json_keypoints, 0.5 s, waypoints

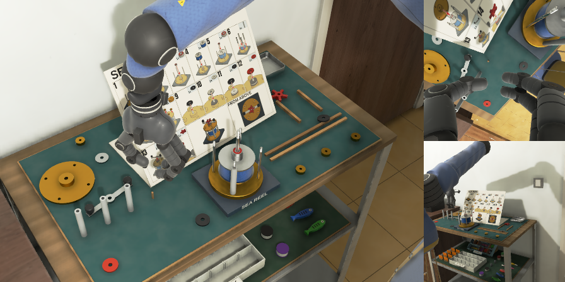R 695 137 147, -1 0 -100, -92 -39 1, 24, tips 0 -24 159, 15 23 160, -15 23 160. Base. Camera 54 594 1039, 49 -49 -72, -70 -72 1
{"arm": {"points": [695.7, 137.8, 267.0, 715.5, 146.0, 146.8, 674.6, 128.7, 147.1], "thumb": [0.0, -24.1, 158.5], "index": [15.2, 22.7, 160.1], "middle": [-15.2, 22.8, 159.9]}, "base": [0.0, 0.0, 0.000]}

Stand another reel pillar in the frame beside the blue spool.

{"arm": {"points": [733.9, 189.4, 242.5, 754.9, 195.9, 122.5, 713.0, 182.3, 122.5], "thumb": [0.0, -23.6, 158.5], "index": [15.2, 22.6, 160.2], "middle": [-15.2, 22.7, 160.1]}, "base": [0.1, 0.1, 0.001]}
